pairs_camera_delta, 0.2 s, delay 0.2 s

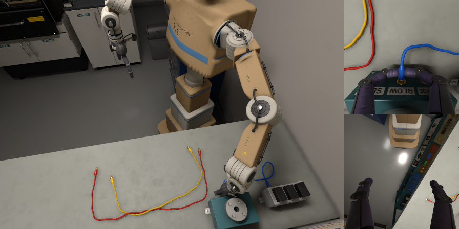R -227 -236 899, 3 55 83, 52 71 -48, 126, tips 0 -74 146, 0 74 147. L 243 353 846, 2 53 85, 98 -19 10, 7, tips 0 12 129, 0 -12 130. Base. Camera 941, -3 -56 -83

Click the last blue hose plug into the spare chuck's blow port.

R: position x=+0 y=-1 z=+0 rotation rx=-0.1 ry=+0.0 rz=+0.0 | L: position x=+0 y=-1 z=+0 rotation rx=-0.1 ry=+0.0 rz=-0.1 grip=+5 thumb thumb_x=+0 thumb_y=+4 thumb_z=+0 index index_x=+0 index_y=-3 index_z=+0 | base forward=+0 left=+0 turn_left=+0.0
